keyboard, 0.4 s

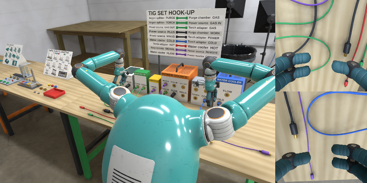R 370 574 950, 10 99 -6, 52 0 85, 31, tips 0 -25 130, 12 23 130, -12 24 130. L -171 577 1286, -11 99 7, -54 0 -84, 31, tips 0 25 129, 12 -24 131, -12 -24 130. Base. Camera 762, -3 44 90, 100 7 0

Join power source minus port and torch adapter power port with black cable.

L> x1 B -90 24 -0.4
